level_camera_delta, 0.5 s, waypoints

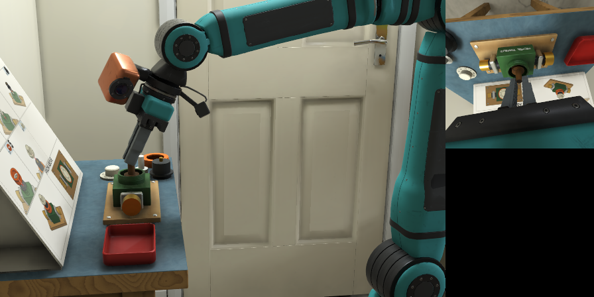R -169 371 1147, -42 90 -12, 27 0 -96, 11. Camera 1344, 0 30 95, 100 0 0

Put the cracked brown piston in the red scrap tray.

R507474434500488500489
